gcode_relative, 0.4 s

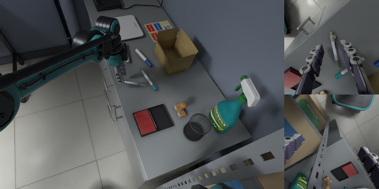R 379 -205 222, 0 0 -100, 0 100 0, 116. L 779 148 53, 4 -16 -99, 96 29 -1, 38. Camera 354 -93 697, 50 16 -85, 41 -91 7

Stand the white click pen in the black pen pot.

T2 G91 G1 X0.9 Y-0.7 Z-3.7 A0.1 B0.1 C-0.9 S38.3
